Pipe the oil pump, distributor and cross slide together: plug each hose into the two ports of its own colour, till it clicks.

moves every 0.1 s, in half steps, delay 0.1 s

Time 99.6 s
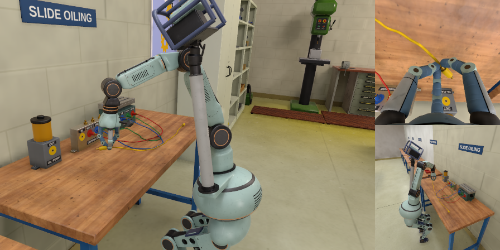C519 R419615516493600498432494427003t500498646i515507645m491504646e498525551

R441500487499534502500
R441502487501534502500
R441502487501534502500
R438502485499536504500
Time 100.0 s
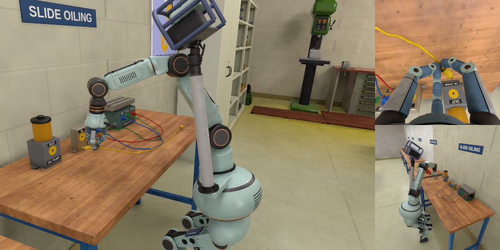C519 R405615513492600500416493447003t500498646i514507645m491504646e488531546

R438504485499536504500
R441504487501534502500
R439510489501532502500t500509495i489494495m510495494
R441518495499526502500t500511493i486493493m513493491
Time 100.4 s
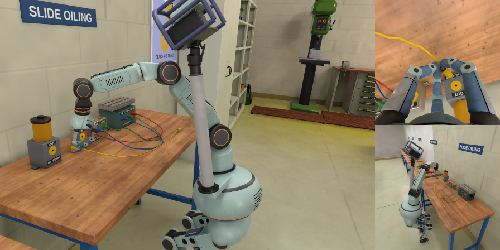C519 R392616510490600503405492471002t500498646i514507645m493504645e477540541

R447528502499516502500t500513492i484492492m515492490
R456532507i486493492
R474520505i485492492
R490506503t500512493i486492492m513493491
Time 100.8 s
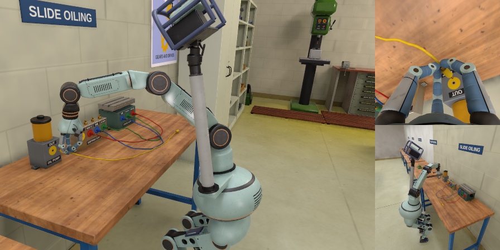C519 R380621510490599503402491484001t500498646i513507645m493503645e468550537

hold
hold
Rm514492491
hold
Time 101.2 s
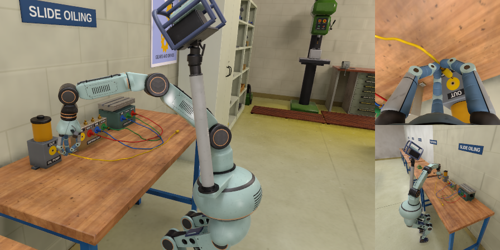C519 R379622510490599503402490484002t500498646i513507645m492504645e467551537

R495502505500504500500
R488502511499508498500
R485502512499508498500
R484500508499508498500
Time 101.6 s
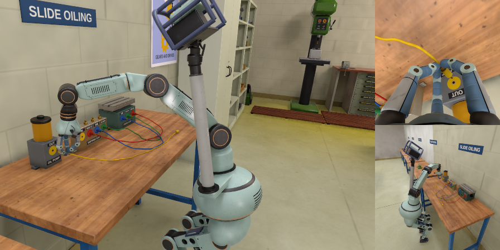C519 R378622511490599503401491487000t500498646i513507645m494502644e466552537

R483500507499510498500
R483500505499508498500
R486502504
R491504504500502500500
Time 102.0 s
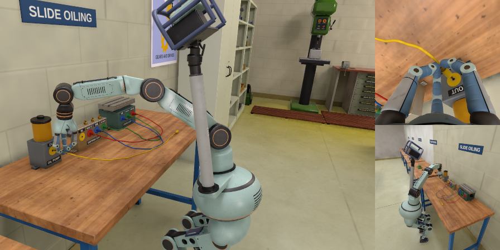C519 R374622513492600503401492493000t500498646i513507645m494502644e462557537

R493506504
R491506504
R491506506
R493504506
